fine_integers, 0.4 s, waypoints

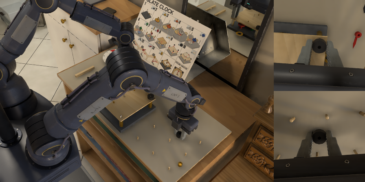R 500 -383 24, 0 0 -100, 1 -100 0, 25. L 505 -39 100, 0 0 -100, 100 -1 0, 27. Base. Camera -46 -748 914, 46 53 -71, 76 -65 1
50000,-38305,2395,-31406,-212,30,2507,50516,-3873,9977,22292,22128,-17,2689,0,0,0

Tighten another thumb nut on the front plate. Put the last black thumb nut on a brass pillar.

47730,-35687,5750,-30839,-5880,29,9,50587,-3924,9978,22255,22069,9,18,14,24,1
